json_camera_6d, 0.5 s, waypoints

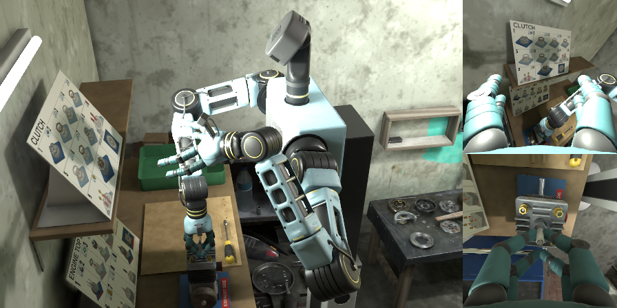R -94 294 1500, 5 88 47, 99 -11 11, 5, tips 18 -10 131, 19 11 131, -19 5 130, -19 -6 130. L -116 -13 1134, -81 3 58, 40 -69 60, 112, tips 19 66 131, 19 -66 131, -19 -66 131, -19 66 131. Base. Camera 1305, -3 -83 -55
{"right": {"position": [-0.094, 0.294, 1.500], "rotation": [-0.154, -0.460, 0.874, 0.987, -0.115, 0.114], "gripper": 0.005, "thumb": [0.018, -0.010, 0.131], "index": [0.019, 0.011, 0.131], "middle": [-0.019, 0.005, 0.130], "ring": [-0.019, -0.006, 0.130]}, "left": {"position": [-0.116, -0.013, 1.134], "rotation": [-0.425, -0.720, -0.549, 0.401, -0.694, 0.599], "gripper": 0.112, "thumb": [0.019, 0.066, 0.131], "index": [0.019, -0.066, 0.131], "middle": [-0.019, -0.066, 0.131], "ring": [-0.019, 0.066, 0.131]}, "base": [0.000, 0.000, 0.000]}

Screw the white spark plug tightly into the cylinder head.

{"right": {"position": [-0.112, 0.288, 1.510], "rotation": [0.933, -0.141, 0.330, 0.355, 0.505, -0.787], "gripper": 0.000, "thumb": [0.019, 0.002, 0.125], "index": [0.019, -0.009, 0.121], "middle": [-0.019, -0.011, 0.121], "ring": [-0.019, 0.010, 0.121]}, "left": {"position": [-0.116, -0.013, 1.134], "rotation": [-0.424, -0.721, -0.548, 0.401, -0.692, 0.600], "gripper": 0.112, "thumb": [0.019, 0.066, 0.131], "index": [0.019, -0.066, 0.131], "middle": [-0.019, -0.066, 0.131], "ring": [-0.019, 0.066, 0.131]}, "base": [0.000, 0.000, 0.000]}
